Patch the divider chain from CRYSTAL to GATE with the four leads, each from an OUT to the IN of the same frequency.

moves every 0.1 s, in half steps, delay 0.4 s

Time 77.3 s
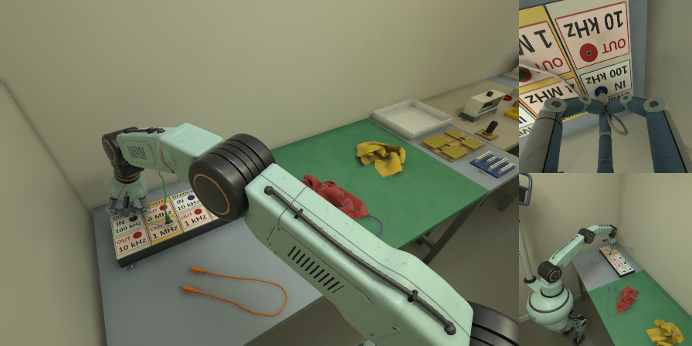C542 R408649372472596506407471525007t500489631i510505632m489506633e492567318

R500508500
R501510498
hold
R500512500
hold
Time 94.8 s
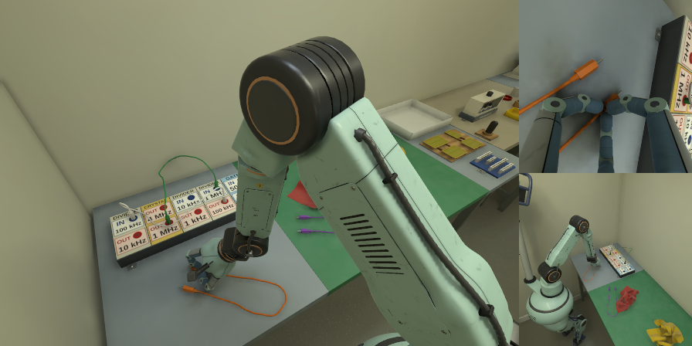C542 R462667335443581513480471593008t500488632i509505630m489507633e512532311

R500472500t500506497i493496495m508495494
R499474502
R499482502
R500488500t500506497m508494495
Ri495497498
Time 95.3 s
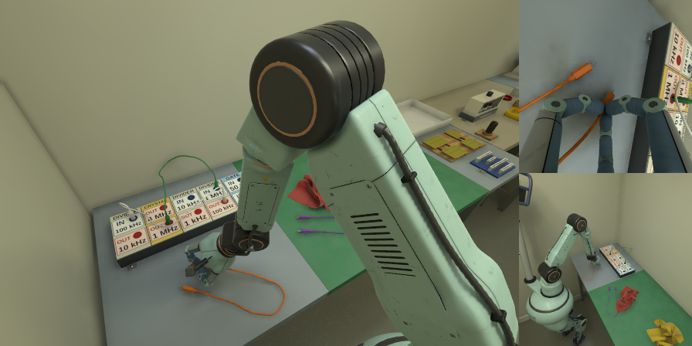C542 R462661335443581513480471593005t500489631i508505631m491506631e515527308

R500498500
hold
Rt500507496i494497497m509494493
hold
hold
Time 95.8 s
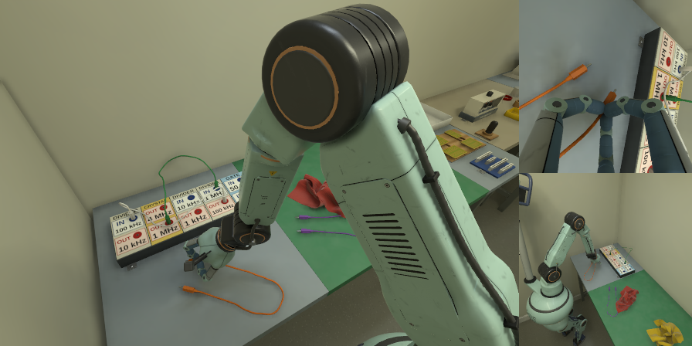C542 R462656335443581513480471593002t500490632i505503629m492506632e518524306

R498476501502494501500
R495450503501484502500
R488432505503468503500
R483426510507452504500
R477426514510442501500t500508494i493496495m511492491
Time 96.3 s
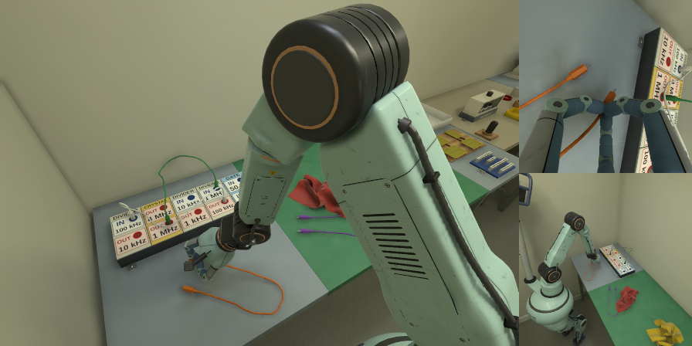C542 R462656336443581513480471593001t500490633i505503630m491506633e518524306

R473430513511436497500t500509494i491495494m512492490
R472438513514436496500t500508494i493496495m511492491
R469442514517436492500t500507495i494496496m510493492
R466448518518436488500
R462454518521438485500t500508495
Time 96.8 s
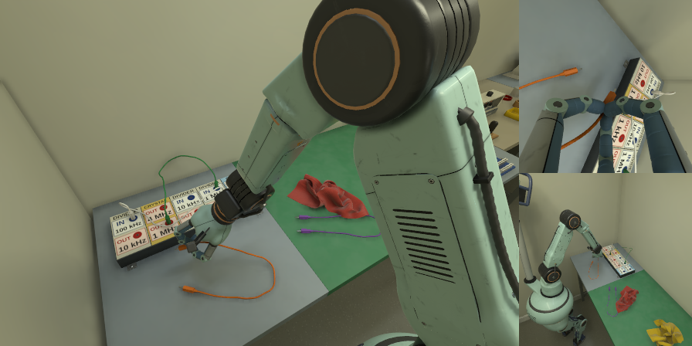C542 R459638337440580497450465579001t500490633i505503630m491506633e527517301

R455460519525442484500
R452464518529444485500t500509494i492496495m511492491
R449474519533446484500t500510493i491495493m513491489
R445482520538450484500t500511492i490494492m514491488
R442494521542454483500
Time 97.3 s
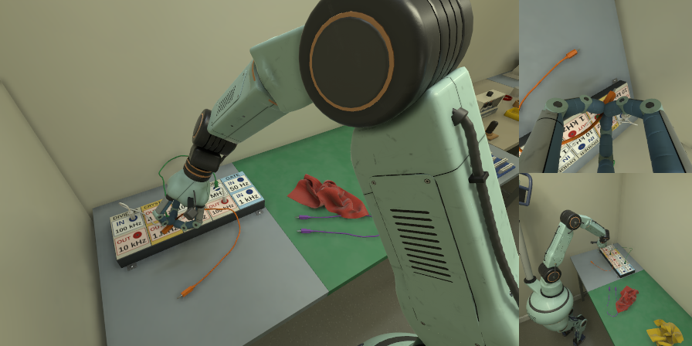C542 R450623341456587478412463531001t500490633i505503630m492506633e525518302

R442504521546456484500
R440516521549458487500
R442526521551460489500
R445542520552464492500
R448556517556468493500
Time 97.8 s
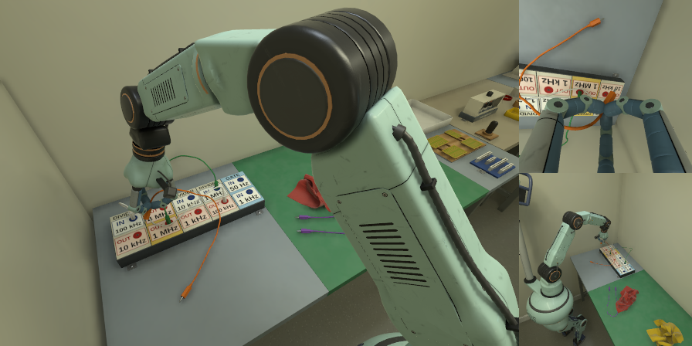C542 R438617346477597490405476480001t500490633i505503630m492506633e513525302

R457568513551472497500
R469572508539478501500
R482568505523488500500
R491558502
R498542501t500509494i491495494m512492490
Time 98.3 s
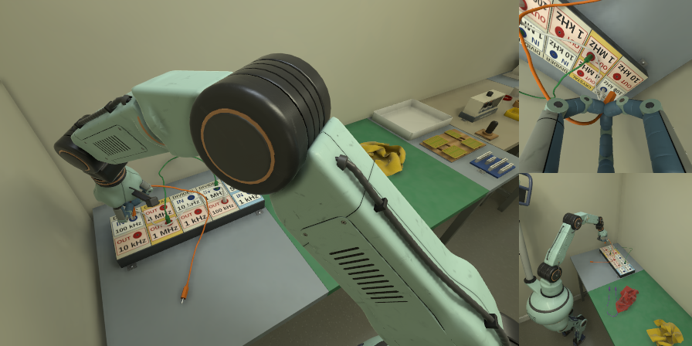C542 R421625355487593534421511440001t500490633i505503630m492506633e501533297

R500526500t500508495i493496496m510493492
R502514501
Ri493496495
Rt500508494m511492491
hold
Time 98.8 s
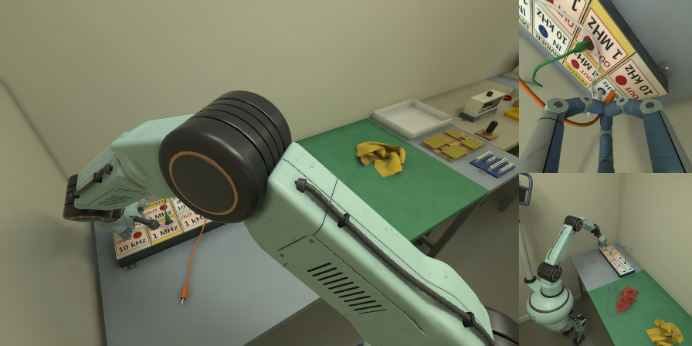C542 R416641357483585550427523436001t500490633i505503630m492506633e494541297

hold
R503506497498500499500
R504512493495500496500
R503514497
R500514500497500497500
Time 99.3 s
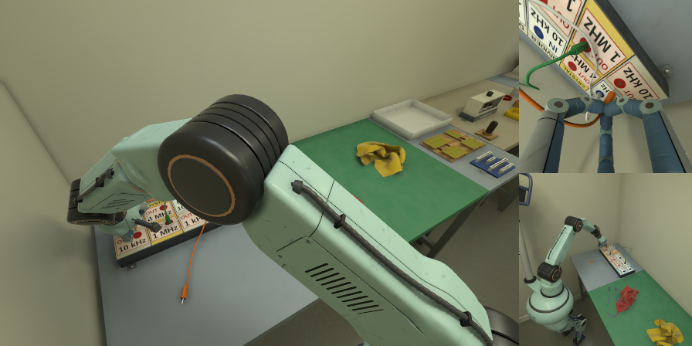C542 R416643357483585550427523436001t500491633i505503631m492506634e493542297

R498512501
R497508503
R495508503
R495508503
R498508501
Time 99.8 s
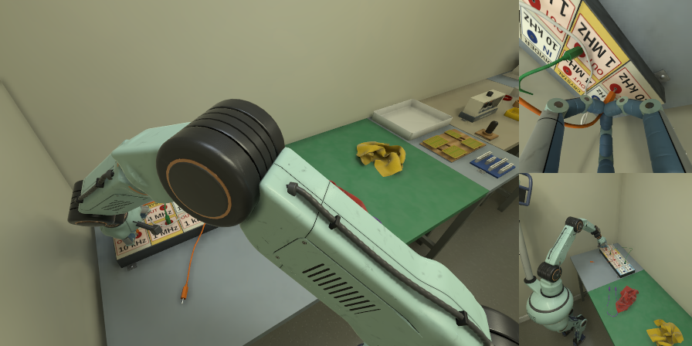C542 R417646356485587547427522435001t500491633i505503631m492506634e492544298

R500508500
Rt500509493i492495494m512492490
R502508499t500510493i491494493m513491489
Rt500511492i489494492m515490488
hold
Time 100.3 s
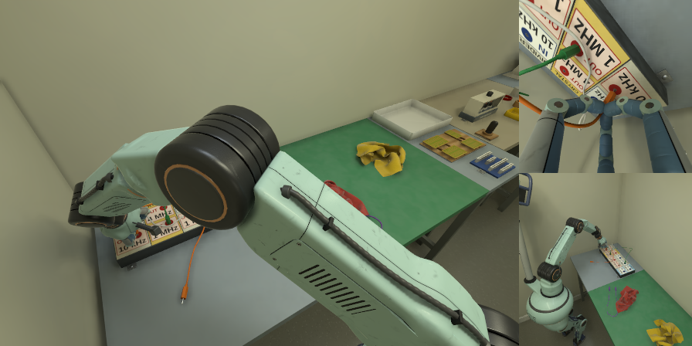C542 R416648357485587547427522435001t500491633i505503631m492506633e491546298

R500506500
hold
Rt500513490i487492489m517489485
R500510500t500517487i483490484m521487479
R500514500t500517486i483490483m522486478
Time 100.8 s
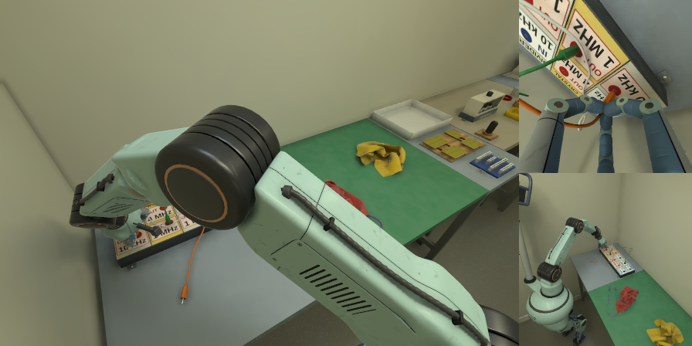C542 R416648356485587547427522435001t500490633i505503631m491506634e491546298

R502520501
R502520501i483490483
R502526499
R501530498i483490484
R501532498
R499528502
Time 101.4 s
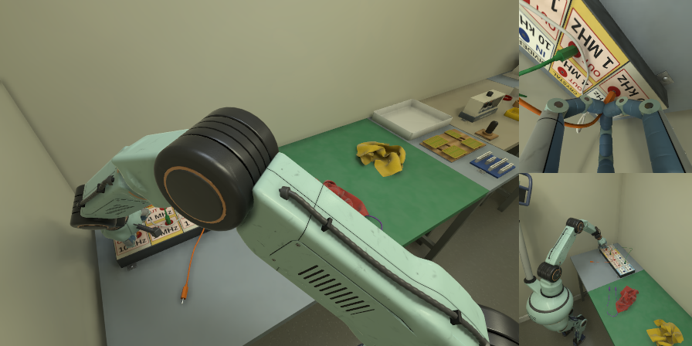C542 R416649357484587547427522435001t500491633i504503630m491506634e491546298

hold
R499528502499500498500
hold
hold
R501514502498500499500t500516488i486492487m520488481
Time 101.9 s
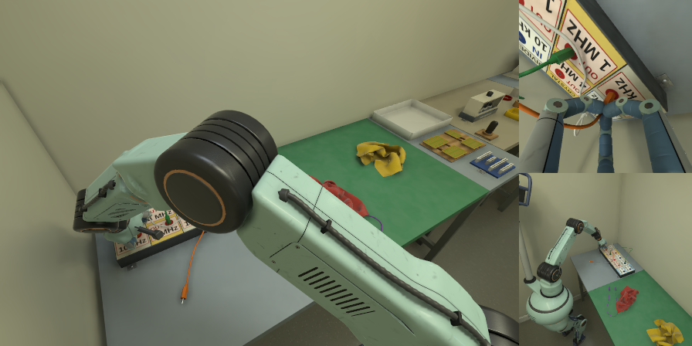C542 R416651356484587548427522435001t500490633i504503629m491506633e490547298

R501502502500500500500t500506494i496498495m510494490
R501498502t500493499i509505502m496502498
R502492501t500489500i514508503m491505499
R505472489t500488501i514508504m489505500
R508454477t500494501i508505502m492504501
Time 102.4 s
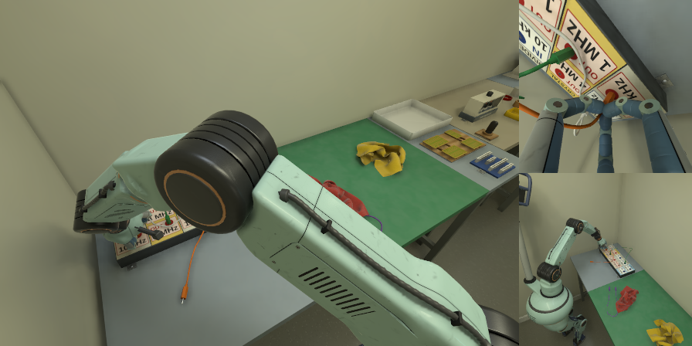C542 R416651356484586548428522435001t500490633i504502629m491506633e491547298

R515432467494502498500m497501501
R526416459484504498500
R550416456466508495500
R570428457451512490500
R580454458441512490500
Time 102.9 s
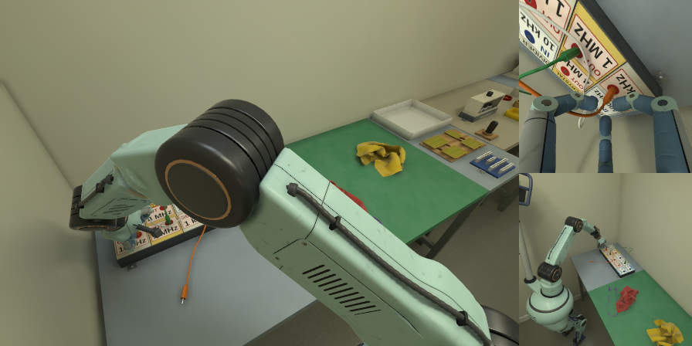C542 R417645354484586548427523435025t500479632i517510632m482510632e493542296

R584482461436512491500
R582506465437512489500
R579528468437512489500
R571556470436514491500
R559576475438512491500
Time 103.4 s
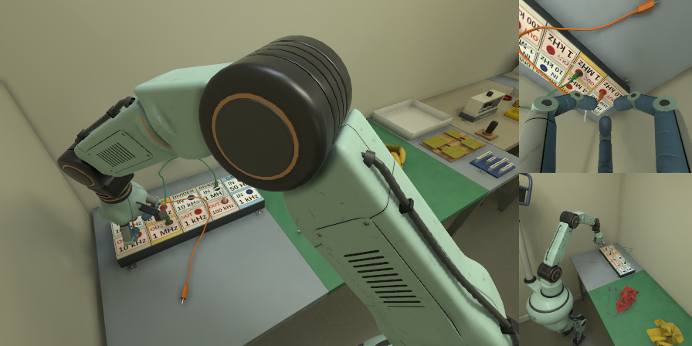C542 R432627342491598518423505436026t500479633i518511632m481510633e506527295

R543588481446510491500
R525586486458508493500
R514574487472506494500
R509556490484504498500
R504536493
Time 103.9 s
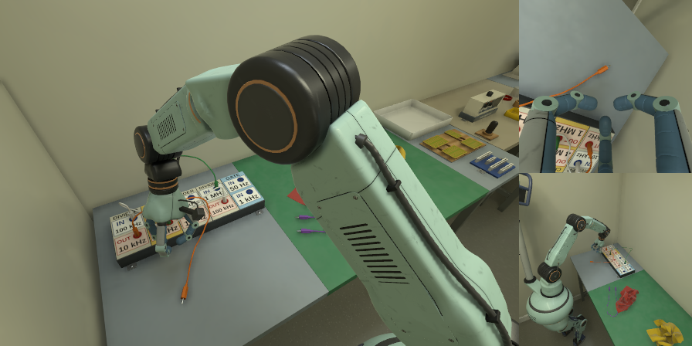C542 R450634332497594467416480449026t500479633i518511632m481510633e509533308

R501524496
R501512498
R500506500
hold
hold
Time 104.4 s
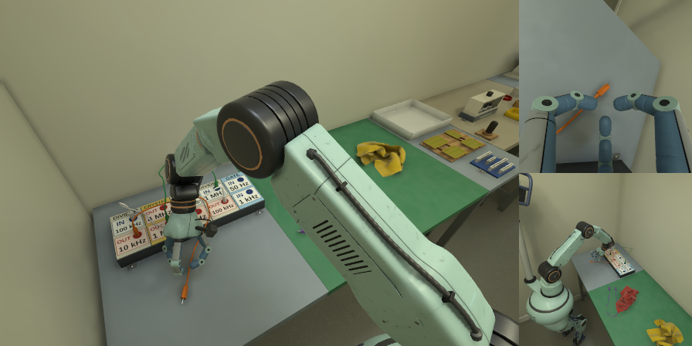C542 R456654327499581441413470462026t500479633i518511632m481510633e504547318

hold
R498510491
R499522481
R498530477
R498536479500498500500
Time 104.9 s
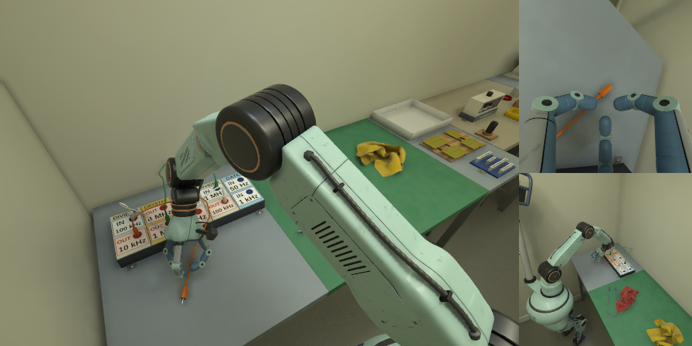C542 R456656327499581441413470462026t500479633i518511632m481510633e503548319

R500534485
R500528494
R501520498
R501514498
hold
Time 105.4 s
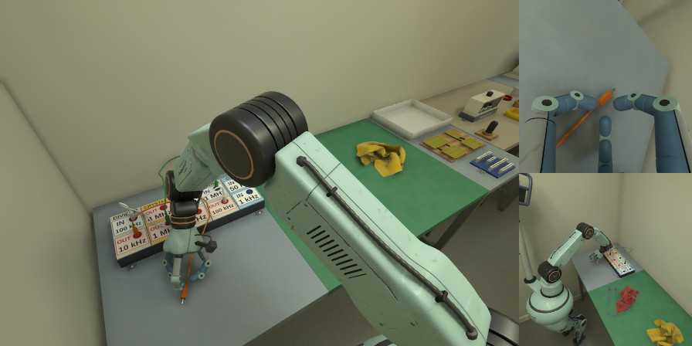C542 R455662323499581441413471461026t500479633i518511632m481510633e501551318

R500506500
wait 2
R497502497t500506500i496497500m504497500
R495500495
R495502495m504497500
R499506498t500504500i496498500m504497500
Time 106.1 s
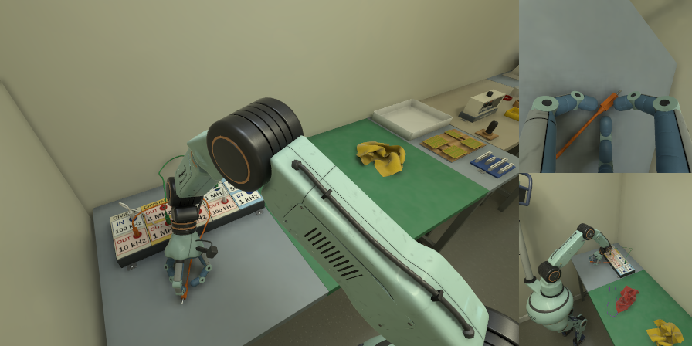C542 R455666322499581442413471461026t500479632i518511632m482511633e500553319

R500506500i496498500m504497500
R500506500t500503500i496498500m504497500
R500508500t500504500i496498500m504497500
Rt500501499i498499498m502498498
Rt500504497i493496495m507495494
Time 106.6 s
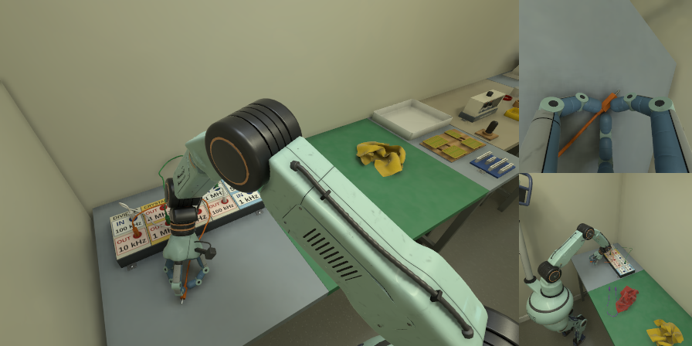C542 R455667321499581441413471461014t500486632i514508632m487508632e499553318

R499506498t500507494i488493491m511492490
R499500498t500509494m512491489
R499492498t500509493i493496496
R500482500t500507496i495497498m510493493
R500478500t500505497i497498499m508494494
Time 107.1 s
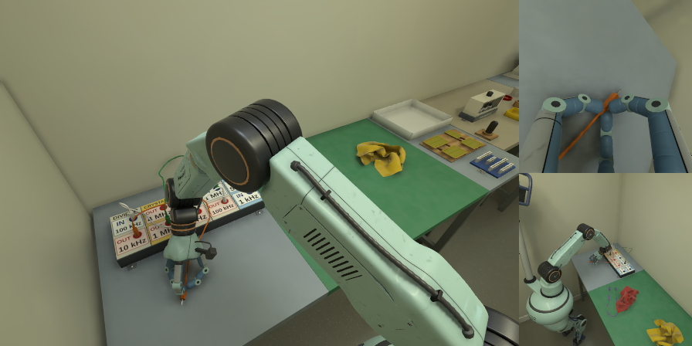C542 R455667321499581442413471461009t500488632i511506631m490508633e500553318

R500476500i496498499
R500472500t500506497
R500472500t500506496
R500476500m509494494
R499480502t500507496i495498498
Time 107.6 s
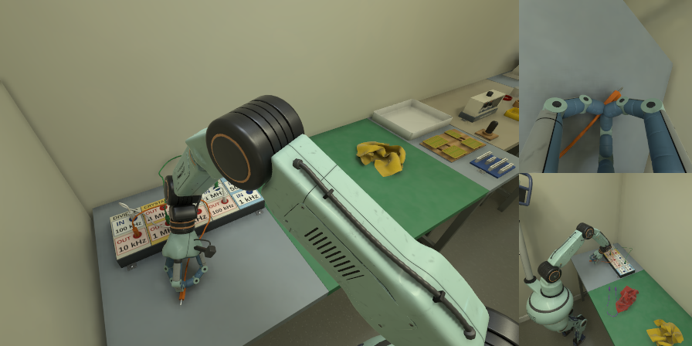C542 R455664321499581441413471461001t500490632i505502628m492506632e500551318

R500488500m509494493
R500494500
Rt500507495i495497497
Rm510493493
hold
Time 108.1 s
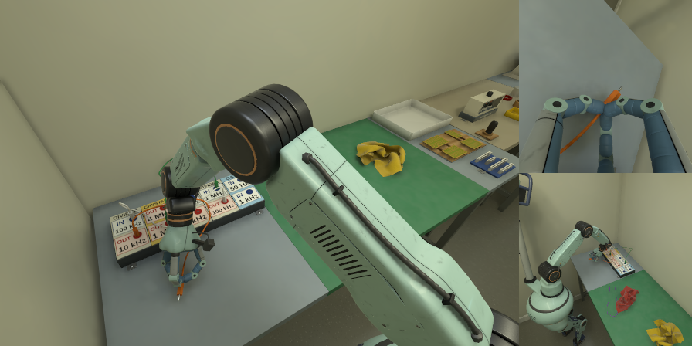C542 R454657321499581441413470461001t500490632i505503629m492506632e502547316

hold
R503482518511500497500t500508495i494497497
R508462540524500496500
R513440560535500495500t500500499i499500503m500499499
R516428575543500493500t500500499i498499503
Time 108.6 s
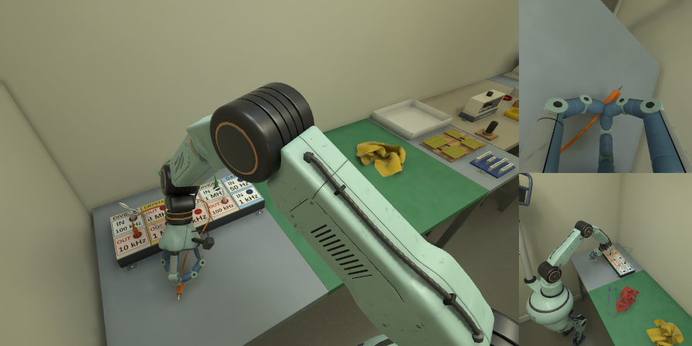C542 R454656321499581441413470461001t500490633i505502629m492506633e502547316

R518416586552502494500t500501499i502501502m501498499
R520410593555506495500t500506497i497499497m507495495
R521404595557506497500t500509494i492496492m512493491
R520404593556506499500t500511492i489494490m514492488
R519404590556508501500t500510493i488494490
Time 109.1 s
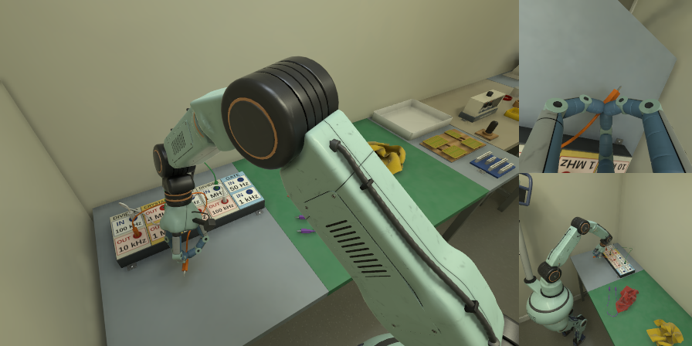C542 R457645334502593463412484456001t500489633i505502632m491506634e508536311

R519404588555508503500m512493490
R517400590557506503500
R513402589559504506500
R504406588560502508500t500506497i493496495m508496495
R495416584558498508500t500501499i499499499m502499499
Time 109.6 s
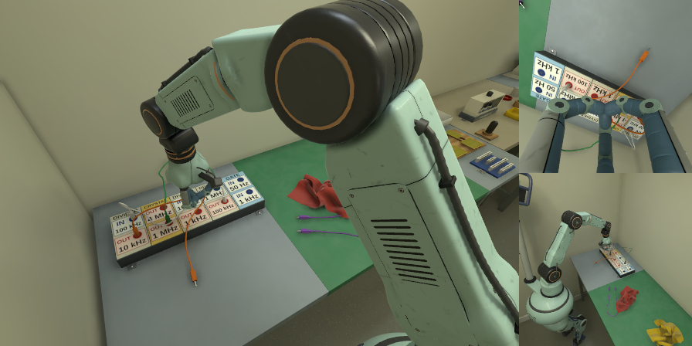C542 R463622358504600507409506459000t500492632i505503631m494503632e520521301

R484440574554492507500t500500499m501499499
R470470564548484507500i499499499
R456514548536478504500
R447554535527474501500t500502499
R445592518515470498500
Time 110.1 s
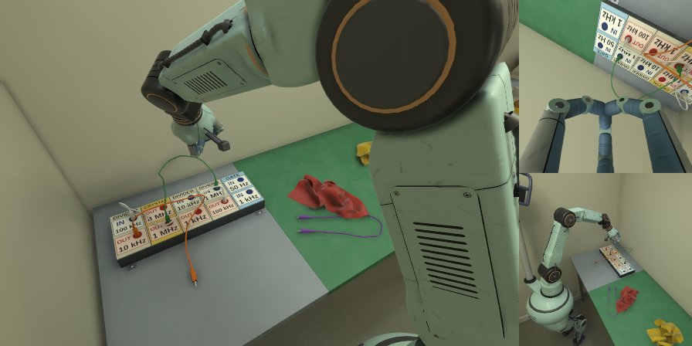C542 R466593386499579561407521471000t500492632i506503632m494503632e527514294

R451620503504470495500
R463632492498474493500
R473636484494478492500
R484624481492484492500
R492606483491488493500
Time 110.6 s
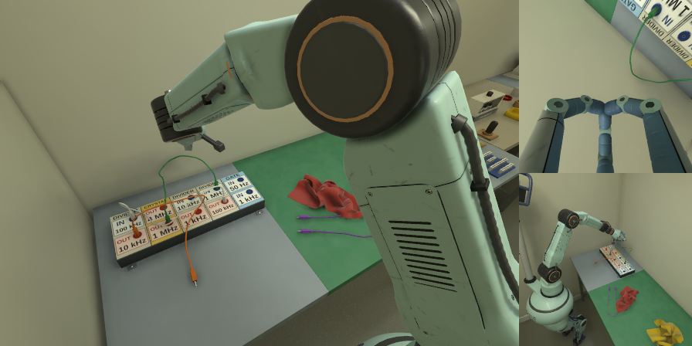C542 R454599399482558580413529460000t500491632i506503631m493503632e521519299

R497582487493492496500
R500562492495496496500m503499498
R500540494
R499524496500498500500t500504498i496498498m505497497
R501512498500498500500t500508495i491495494m510494493
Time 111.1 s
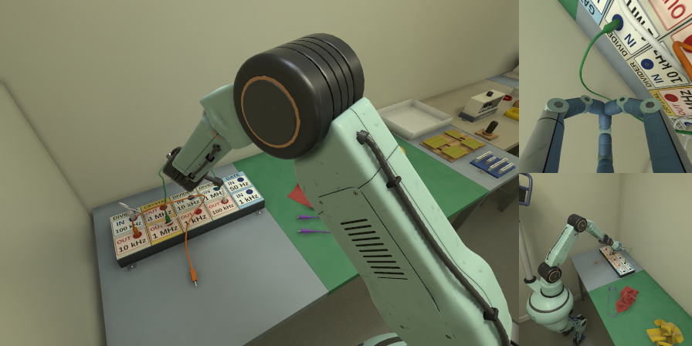C542 R447629396473562573423533444000t500491632i506503631m493503632e510532309

R502506501t500510493i488493490m513492489
Rt500510493i487493490m513493489
hold
hold
R500486500t500507494i490495491m510494491
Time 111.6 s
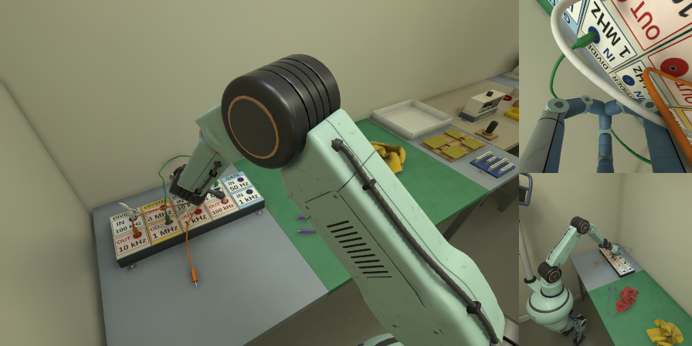C542 R447642394472565571426532441000t500492632i506503631m493504632e507537311

R500470500t500499497i499500496m502500496
R500448500t500489501i509506500m491506500
R501432498t500487503i512508502m488508502
R503434490t500490502i511507503
R503440482t500495500
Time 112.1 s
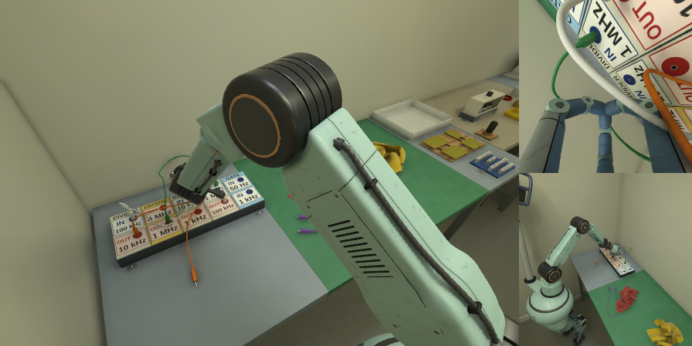C542 R447640394472565571426532441000t500493632i506503631m494503632e508536311

R500424477m497501500
R496402478
R488390484496502499500
R479384492490502497500
R474396497483504495500
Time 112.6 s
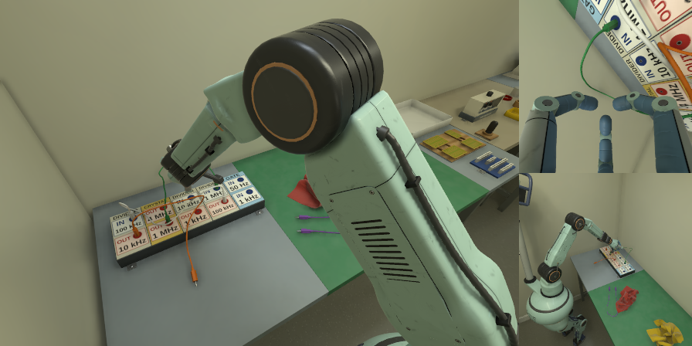C542 R448623391472565571426532441025t500479633i518510633m483510633e514527305

R471408498476504496500
R471416494471504494500
R470416475460506493500
R471426448451508490500
R490482425443510488500
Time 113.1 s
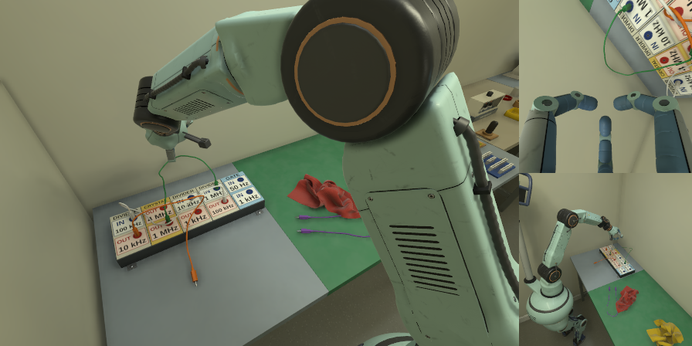C542 R443594388475572565425528440026t500479632i518511633m482510633e521518297

R515548415439510487500
R531586426437510487500
R536602437437512487500
R536614446437512487500
R538618452441512488500
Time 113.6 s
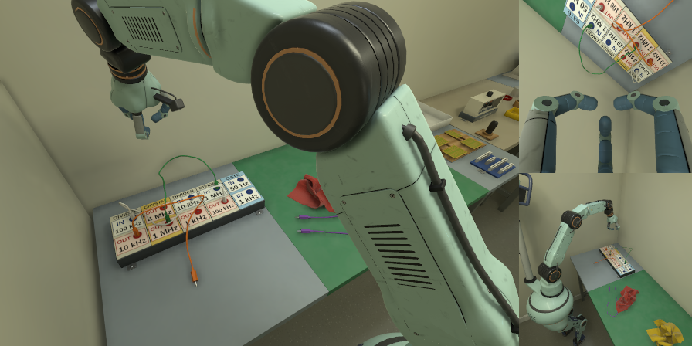C542 R438581374485594530422507438026t500479632i518511633m482510633e516523301

R539622457445512489500
R536618460451510489500
R530606467461508491500
R524594473471506494500
R517574482485502496500
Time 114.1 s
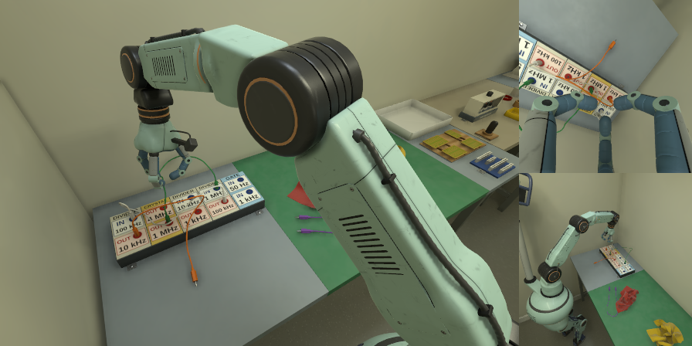C542 R447609356495597476416483449026t500479632i518511633m482510633e512532311

R511556489494500498500
R506536493
R503524497
R502512499
R500506500
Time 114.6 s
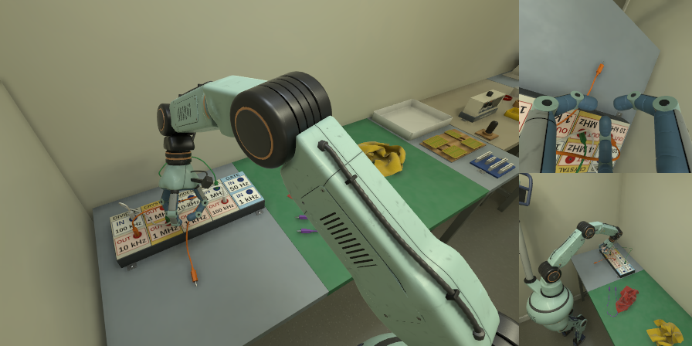C542 R454634348499587450412475459026t500479632i518511633m482510633e508545321

hold
R500500500
hold
hold
R504484487498494499500
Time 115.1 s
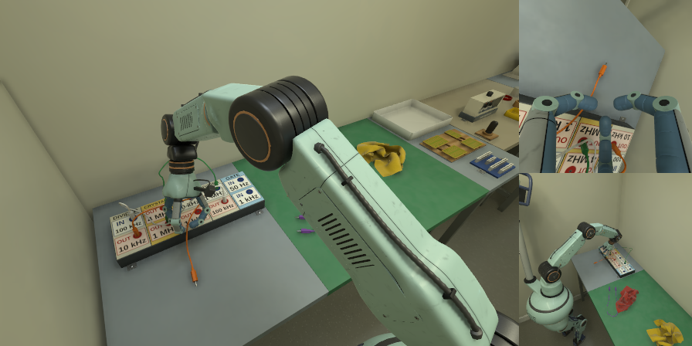C542 R454639347499587450412475459026t500479632i518511633m482510633e507547321

R506474472496484499500
R506498462494470498500
R505536458490458497500
R504562470488456497500
R503570482490460497500
R501562490494470498500
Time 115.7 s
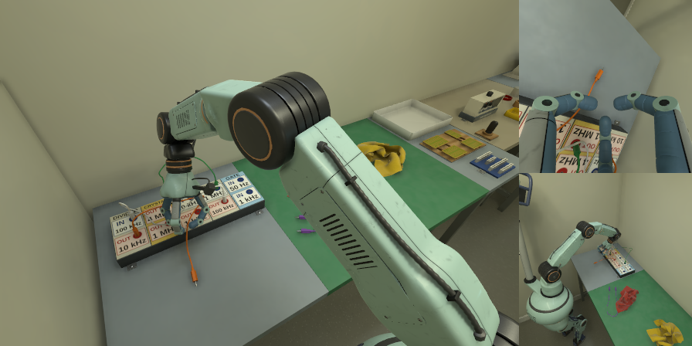C542 R455636343503586449416474452026t500479632i518511633m482510633e507545320

R502550492496480499500
R502534494498490499500
R501522496
R501512498500498500500
hold
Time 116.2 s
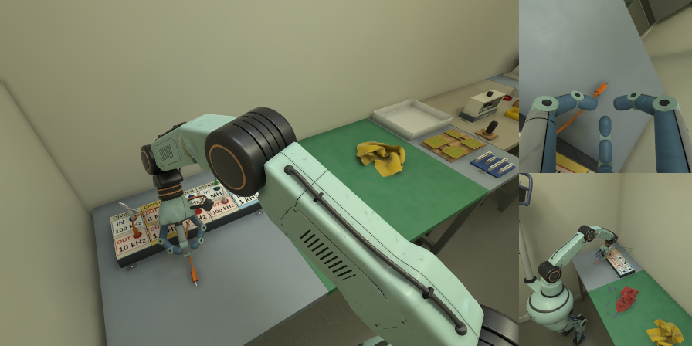C542 R456650337523581447436471429026t500479632i518511633m482510633e499557320

hold
hold
R502510492
R504522485500498500500
R506532479500496500500
R505538481500496500500
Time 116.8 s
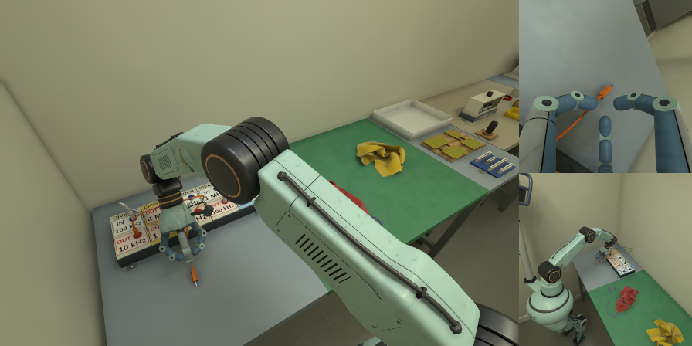C542 R457656336526581447439471426026t500479632i518511633m482510633e497561321

R504534487
R502526492
R501518496
R500514500
hold
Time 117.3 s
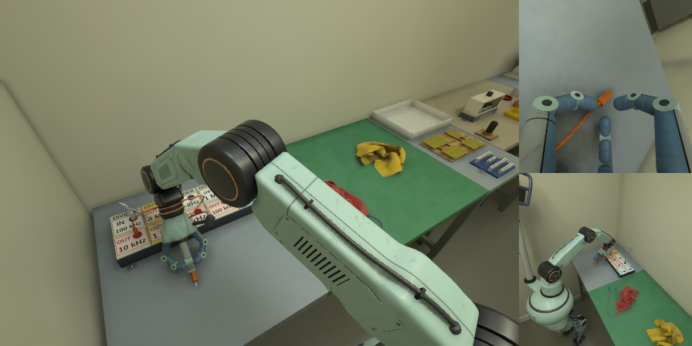C542 R458662333527581447441471425026t500479632i518511633m482510633e495563320

R500506500
hold
R500506500t500499501
Rm499499501
hold
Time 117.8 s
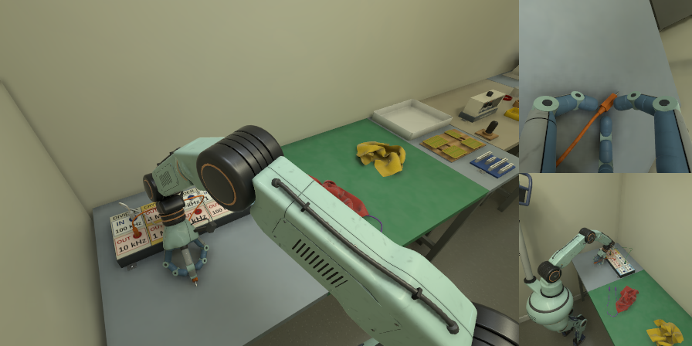C542 R458666332527581448441471425025t500480632i518511633m482511632e495565320

Rt500504501i496497500m503497501
R499502498m504497500
R499500496t500505501i495497500m504496500
R499502496t500504500i495498500m504496500
R500506500t500504500i495498500m504497500
R500506500t500499500i500500499m505497500
R500508500t500500499i499499499m501499499
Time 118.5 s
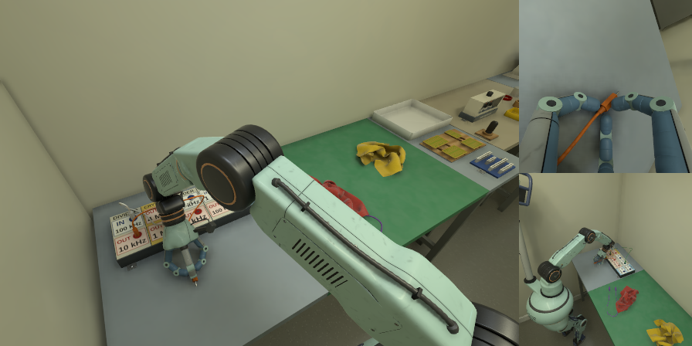C542 R458666332527581448441471424018t500483633i515508633m485509633e495564320

Rt500503498i495497497m504497497
R500508500i495497497
Ri495497497
Rt500503498m504496497
R499500498t500504498m504495496
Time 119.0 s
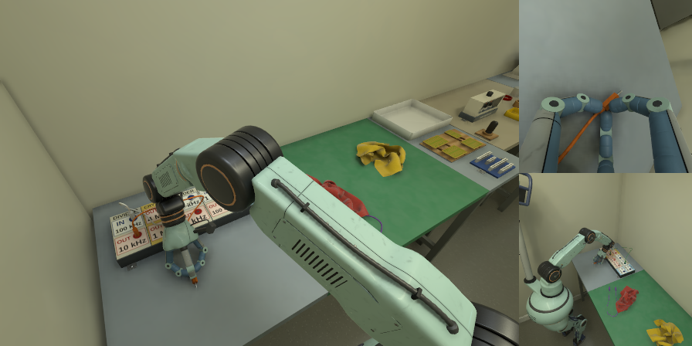C542 R458667331527581448441471425010t500487632i512507632m490507632e494565320

R499492498t500504497i496498498m505495495
R500484500t500505497i496498499m506494495
R500478500t500506497i494497497m508495494
R500476500i494497497
R500472500t500506497i495497497m508495494
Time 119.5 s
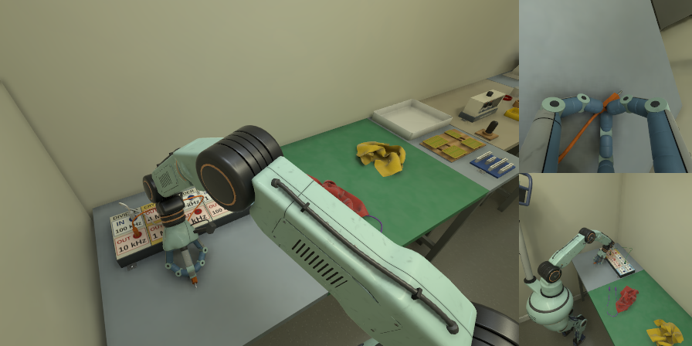C542 R458666331527581448441471425007t500487632i509505630m490507632e495565320

R500472500
R500474500
R500482500t500506497m509494494
R499488502
R500494500
